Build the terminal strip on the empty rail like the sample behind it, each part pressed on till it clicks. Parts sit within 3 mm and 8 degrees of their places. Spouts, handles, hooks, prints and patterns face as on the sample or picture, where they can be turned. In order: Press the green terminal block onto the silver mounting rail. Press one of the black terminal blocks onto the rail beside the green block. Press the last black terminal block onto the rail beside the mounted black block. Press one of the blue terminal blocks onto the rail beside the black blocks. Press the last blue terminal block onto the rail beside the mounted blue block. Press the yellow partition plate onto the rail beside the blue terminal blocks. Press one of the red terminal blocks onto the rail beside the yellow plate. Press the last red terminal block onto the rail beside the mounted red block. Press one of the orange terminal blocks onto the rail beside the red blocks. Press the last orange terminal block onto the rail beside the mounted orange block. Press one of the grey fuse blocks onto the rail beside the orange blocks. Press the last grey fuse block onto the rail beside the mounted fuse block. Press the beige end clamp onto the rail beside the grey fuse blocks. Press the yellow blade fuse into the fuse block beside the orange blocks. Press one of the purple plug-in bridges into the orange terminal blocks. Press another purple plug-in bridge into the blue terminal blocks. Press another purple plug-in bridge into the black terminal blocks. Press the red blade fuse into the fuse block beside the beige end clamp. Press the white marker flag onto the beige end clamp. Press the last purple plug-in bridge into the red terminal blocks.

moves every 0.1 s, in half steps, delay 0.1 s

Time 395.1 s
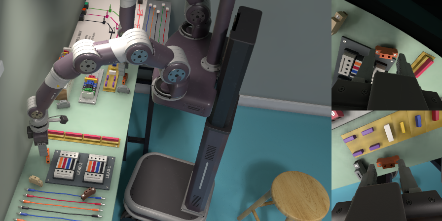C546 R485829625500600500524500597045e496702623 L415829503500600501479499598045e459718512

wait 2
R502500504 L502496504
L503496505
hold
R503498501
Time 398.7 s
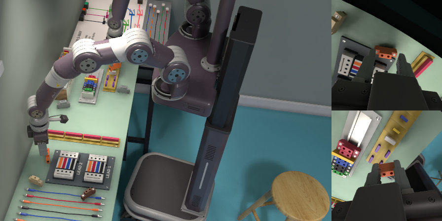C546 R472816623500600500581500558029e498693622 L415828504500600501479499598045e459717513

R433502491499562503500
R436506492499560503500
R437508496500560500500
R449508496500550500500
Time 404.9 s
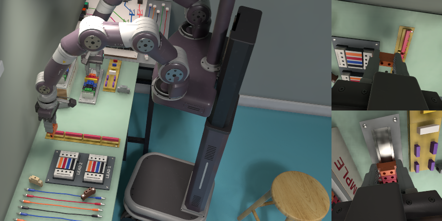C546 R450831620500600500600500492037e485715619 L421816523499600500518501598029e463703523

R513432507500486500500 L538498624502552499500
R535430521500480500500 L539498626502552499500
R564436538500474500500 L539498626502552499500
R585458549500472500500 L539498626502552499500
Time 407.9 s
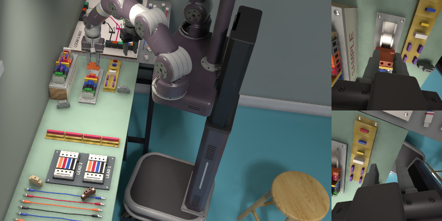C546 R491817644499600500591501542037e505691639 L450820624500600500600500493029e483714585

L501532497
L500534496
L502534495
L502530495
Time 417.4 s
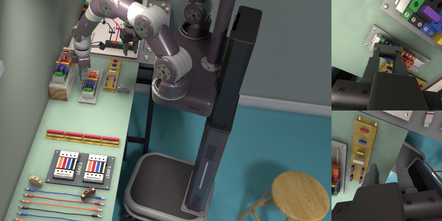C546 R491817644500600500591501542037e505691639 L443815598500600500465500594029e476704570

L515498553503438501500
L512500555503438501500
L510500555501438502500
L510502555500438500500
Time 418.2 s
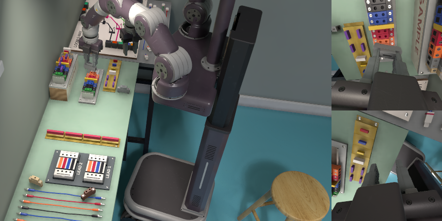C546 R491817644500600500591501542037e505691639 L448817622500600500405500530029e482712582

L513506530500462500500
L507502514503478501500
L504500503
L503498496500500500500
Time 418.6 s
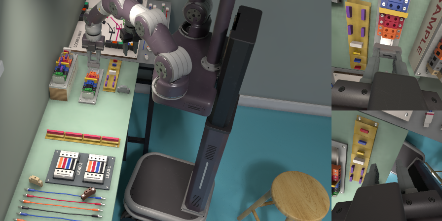C546 R491817645500600500591501542037e505691639 L450818628500600501400500507029e483715586

hold
hold
hold
hold
hold
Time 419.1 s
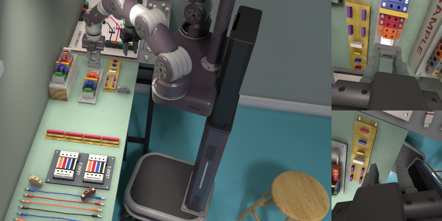C546 R491817644500600500591501542037e505691639 L450818628500600500400500508029e483715586

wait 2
L502508495
L502518495
L500526496
L501530497
L501534497
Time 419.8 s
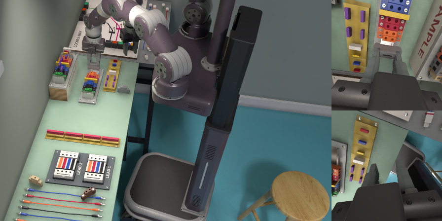C546 R491817644500600500591501542037e505691639 L450822627500600500400500508029e483718586

L502534495
L501528493
L502522495
L501516497
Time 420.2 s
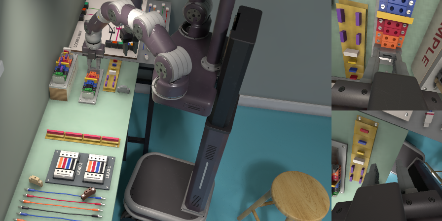C546 R491817644500600500591501542037e505691639 L450829627500600500400500508029e482724587

L501514497
L501514497
L501512497
L503518496
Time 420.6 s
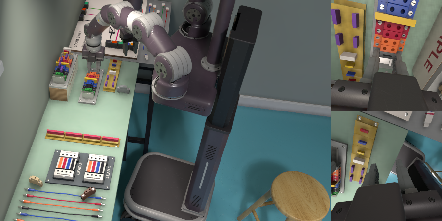C546 R491817644499600500591501542037e505691639 L450832627500600500400500508029e482727587

L503522496
L503528496
L503528496
L503522496
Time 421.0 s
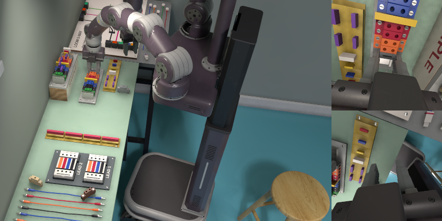C546 R491817644499600500591501542037e505691639 L450833627500600500400500508030e482729587

L503514496
L503504496
L503494496
L503492496
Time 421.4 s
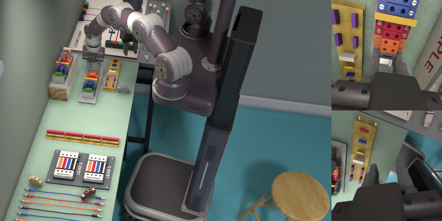C546 R491817644500600500591501542037e505691639 L450833627500600500400500508029e482728587

hold
hold
hold
L503496496
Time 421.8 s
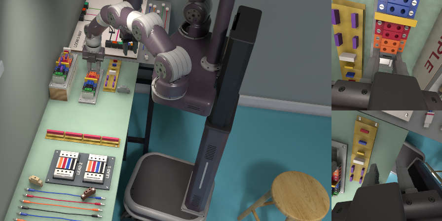C546 R491817645500600499591501542037e505691639 L450833627500600501400500508029e482727587

hold
hold
hold
L501498497
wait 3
L501498497500500500510
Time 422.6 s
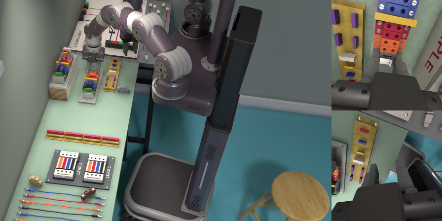C546 R491817644500600500591501542037e505691639 L450833627500600501400500508029e482728587

L501498497500500500508
hold
hold
hold
hold
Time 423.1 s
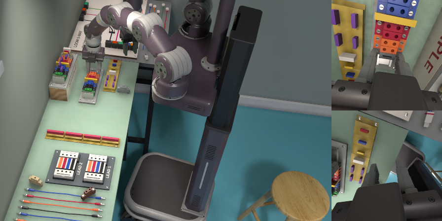C546 R491817644500600500591501542037e505691639 L450833626500600500400500508039e482728587

hold
L503486496
L503466496500502500500
L497458477500516500500
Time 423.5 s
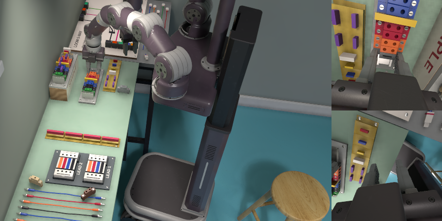C546 R491817644500600500591501542037e505691639 L450832626500600500400500508037e482727587

R501498497500500500508 L491464446500538500500
R500500487500504500500 L485476420500552500500
R499504471500510500500 L482488406500558500508
R497512450502520499500 L482494402499560498500
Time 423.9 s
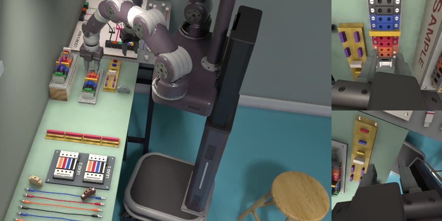C546 R491817644500600499591501541045e505691638 L448826617500600501405500531037e480716582

R494518429500530500500 L482496402499562498500
R491524411500536500500 L481498404498562501500
R489526398500542500500 L481498404498560501500
R489528398500542500500 L480498403497560499500
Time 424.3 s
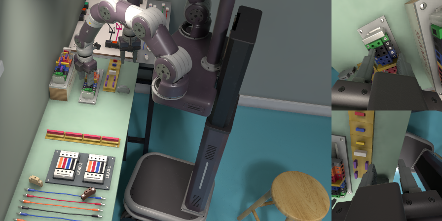C546 R489821630500600500598500522045e499694628 L444825597500600501428500569045e475710572

R488528405498540501500 L480498403500562500500
R489522425499532503500 L480500403500562500500
R494516447498522501500 L478500403498560501500
R495510469498512501500 L478498406498560501500
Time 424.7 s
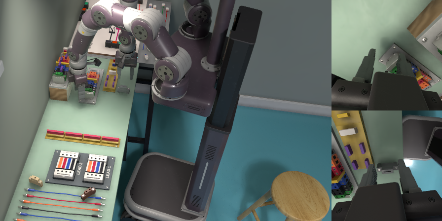C546 R487827611500600501600500494045e496700611 L440825576500600501465499594045e470707560

L478498406498560501500
L479500405497560499500
R500498500498500501500 L478498406498562501500
R502498499 L478498406498562501500
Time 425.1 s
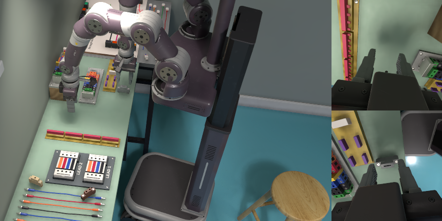C546 R487829607500600500599500489045e496702608 L435825556500600501508499600045e466706547

L477498404498560501500
L475500405498560501500
L476500407498560501500
L477498409498560501500
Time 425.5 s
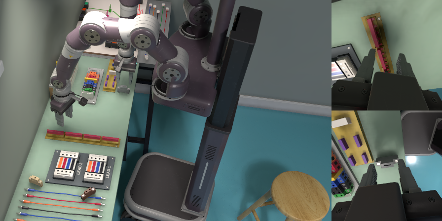C546 R486829607500600500599500489045e497702608 L429825536500600501551500586045e463707533

L476498407498562501500
L476498407498562501500
L477498409498560501500
L477500409498560501500
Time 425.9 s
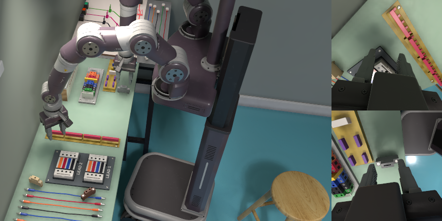C546 R486829607500600500599500489045e497702608 L424825517500600501584500555045e461709520

L477500409498560501500
L477502409498560501500
L478502411498560501500
L478504412498560501500
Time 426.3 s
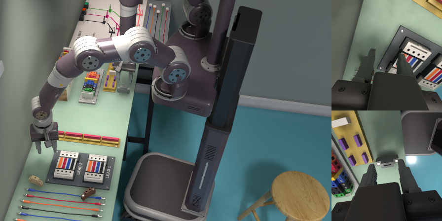C546 R486829607500600500599500489045e497702608 L419826497500600501599500514045e461714509

L479508414498558501500
L483508426499550503500
L488508445499538503500
L494504470498522501500
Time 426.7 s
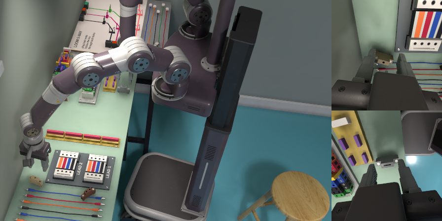C546 R486829607500600500599500489045e497702608 L414827480500600501596500472045e461721499

L499500489
L501498497
L503498501500500500500
hold
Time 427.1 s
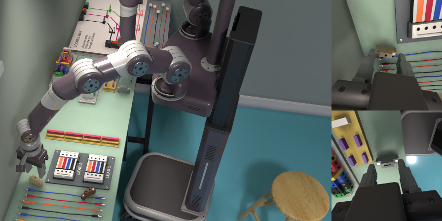C546 R486829607500600500599500489045e497702608 L413828476500600500593500463045e461724497

hold
hold
R502498504
R503500505 L503496505
hold
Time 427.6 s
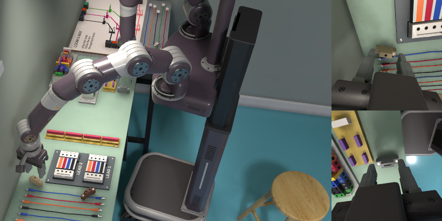C546 R486829607500600500599500489045e497702608 L413828476500600500593500463045e461724497

hold
hold
R503506501
R504516503
R502522504
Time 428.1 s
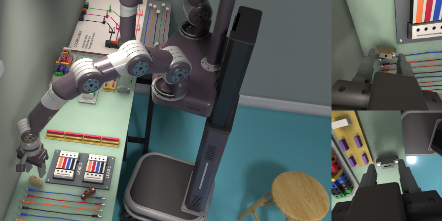C546 R486829607500600500599500489045e497703609 L413828476500600500593500463045e461724497

R502524504
R501522502
R503518501
R503512501
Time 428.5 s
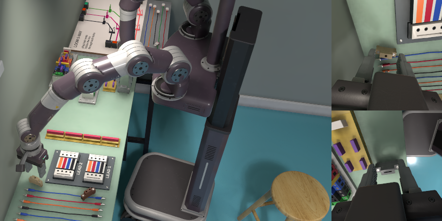C546 R486834608500600500599500489045e496708609 L413828476500600500593500463045e461724497

hold
R503500501
R503500501
hold
R503498501500500500460
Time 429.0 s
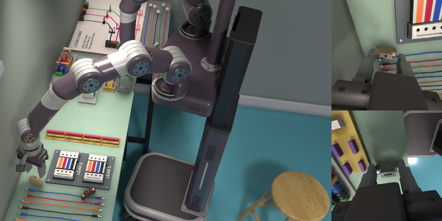C546 R486836608500600500599500489045e497710609 L413828476500600500593500463045e461724497

R503498501500500500460
R503500501500500500468
hold
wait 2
R503480501
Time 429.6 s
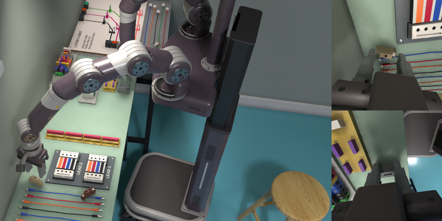C546 R486836608500600500599500489029e496710609 L413828476500600500593500463045e461724497

R501460502
R496438504
R491428509
R487444513
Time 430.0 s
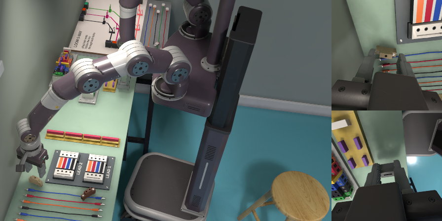C546 R486829608499600500599501489029e496702609 L413828476500600500593500463045e461724497

R481468516500498500500
R476480519
R476482519
R476482519
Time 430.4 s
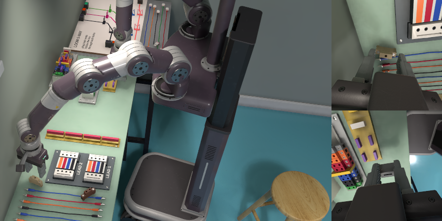C546 R481820611499600500599500489029e492693612 L413828476500600500593500463045e461724497

R478482518
R462484528502498499500
R429492547
R405500565503498501500
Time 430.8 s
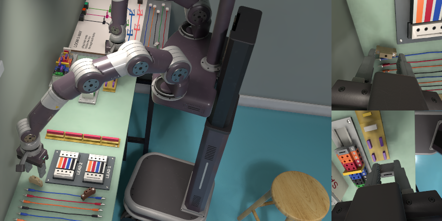C546 R475816615500600499600500490029e489690616 L413828476500600500593500463045e461724497

R401506565501496502500
R416510556
R439510539
R462506523
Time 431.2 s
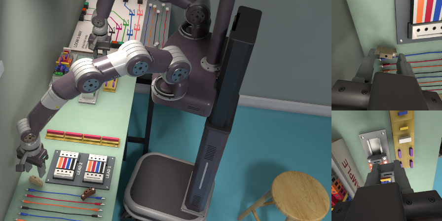C546 R456818628501600500600499492029e485697625 L413828476500600500593500463045e461724497

R485502510
hold
hold
R501506502
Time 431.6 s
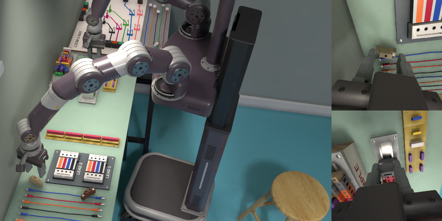C546 R451819631500600500600500492029e484700627 L413828476500600500593500463045e461724497

R501516502
R501526502498500501500
R502532499
R502534499
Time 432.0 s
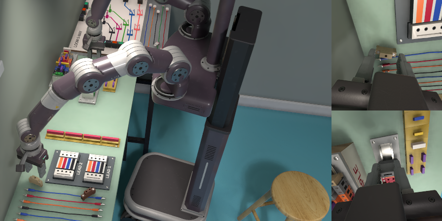C546 R451823631500600500600500492029e483703627 L413828476500600500593500463045e461724497

R501534497
R501528497
R502522499
R504516500
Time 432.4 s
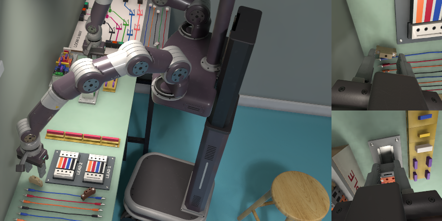C546 R450830630500600500600500492029e481709627 L413828476500600500593500463045e461724497

R502514499 L503498501
R502514499 L503506501
R503514501 L503514501
R501514502 L501522502
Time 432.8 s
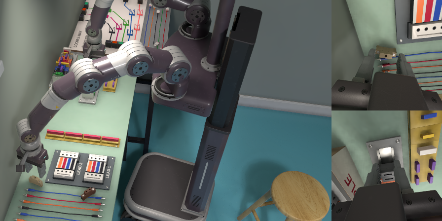C546 R450833630500600500600500492029e480712627 L413829476500600500593500463045e461725497

R501522502 L501524502
R501528502 L499524503
R501526502 L498518501
R501520502 L498510501
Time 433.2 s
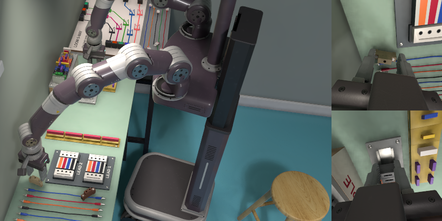C546 R450834630500600499600500492030e480714627 L414834476500600501593500463045e460730497

R501512502 L499506503500500500460
R501502502 L497500504500500500460
R503492501 L499498503498500501465
hold
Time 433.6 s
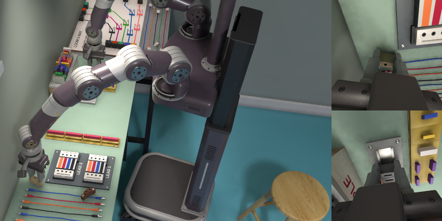C546 R450834630500600499600500492029e480713627 L413836476500600501593500463029e460731497

hold
R501490502
hold
hold
hold
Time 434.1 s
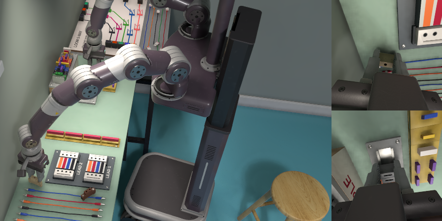C546 R450834630500600500600500492029e480713627 L413836476500600500593500463029e460731497

hold
hold
L504496500
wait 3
R503498501
hold
hold
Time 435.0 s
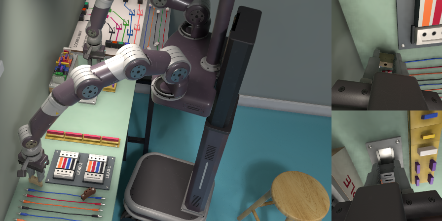C546 R450834630500600500600500492029e480713627 L413836476500600500593500463029e460730497

hold
L503498501
hold
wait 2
R503498501500500500510 L504478503
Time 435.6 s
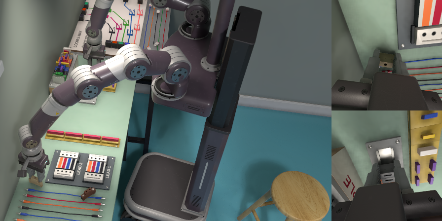C546 R450834630500600500600500492029e480713627 L413836476500600500593500463029e460731497

R501498502500500500508 L504458503
L504436507
L506426517502498499500
L513424549502494499500
